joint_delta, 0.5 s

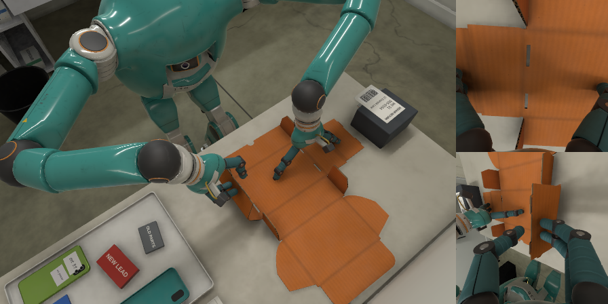R joints 106 75 -54 104 -70 71 -39, 547 -110 128, 10 56 -82, 8 -83 -55, 24, tips 0 -21 146, 12 20 147, -12 21 147. L joints 133 60 -101 106 -90 68 -15, 550 118 -2, 18 2 -98, 1 -100 -2, 126, tips 0 102 125, 12 -103 128, -12 -103 128. Torso joints 295. Base. Camera 820 -270 794, -45 24 -86, 55 84 -5

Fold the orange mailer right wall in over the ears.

R558539499656377512646498t500500500i500498500m500498500 L492492493496493496507500t500496503i500501500m500508506
